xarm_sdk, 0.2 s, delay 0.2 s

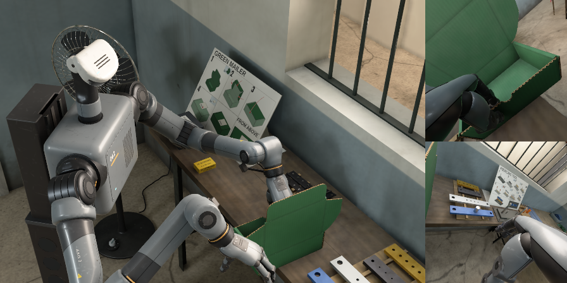R 541 -264 229, 0 0 -100, 100 0 0, 96, tips 17 -13 122, 29 106 123, 6 107 125, -18 107 121. L 570 129 54, -2 0 -100, -62 78 1, 0, tips 17 -36 123, 24 -50 125, 6 -50 123, -13 -49 121. Base. Camera 692 -1267 1414, -18 77 -61, 98 22 -1
right.set_servo_cartesian([541.0, -264.0, 229.0, -180.0, 0.0, 90.0])
right.set_gripper_position(850)
right.move_thumb(16.8, -12.7, 121.9)
right.move_index(29.1, 106.0, 123.5)
right.move_middle(5.6, 107.0, 124.6)
right.move_ring(-18.0, 106.8, 121.1)
left.set_servo_cartesian([569.5, 129.4, 53.8, 179.3, -0.7, -141.7])
left.set_gripper_position(0)
left.move_thumb(16.8, -36.0, 122.6)
left.move_index(23.7, -49.6, 124.5)
left.move_middle(5.6, -49.9, 123.1)
left.move_ring(-12.8, -49.3, 120.7)
base.move(0.0, 0.0, 0.0)

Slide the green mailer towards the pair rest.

right.set_servo_cartesian([541.0, -264.1, 229.0, -179.9, 0.0, 90.0])
left.set_servo_cartesian([572.3, 128.7, 53.5, 179.4, -0.7, -142.3])
left.set_gripper_position(12)
left.move_thumb(16.9, -33.5, 123.0)
left.move_index(23.7, -51.6, 124.6)
left.move_middle(5.6, -52.4, 123.6)
left.move_ring(-12.8, -52.3, 120.9)
